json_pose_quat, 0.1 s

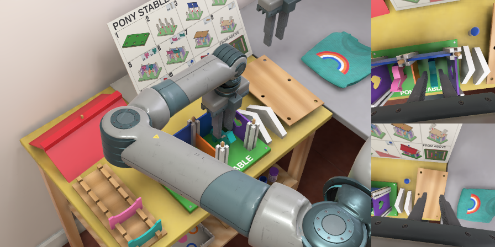R 598 -313 913, 0 0 -100, -13 -99 0, 37. L 523 -18 809, 0 0 -100, -6 -100 0, 33. Base. Camera -26 666 1908, 45 -44 -78, -70 -71 0
{"right": {"position": [0.598, -0.313, 0.913], "rotation": [0.001, 0.998, -0.064, -0.001], "gripper": 0.037}, "left": {"position": [0.523, -0.018, 0.809], "rotation": [0.001, -1.000, 0.028, 0.001], "gripper": 0.033}, "base": [0.000, 0.000, 0.000]}

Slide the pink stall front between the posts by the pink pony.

{"left": {"position": [0.523, -0.001, 0.855], "rotation": [0.001, -1.000, -0.020, 0.002]}}
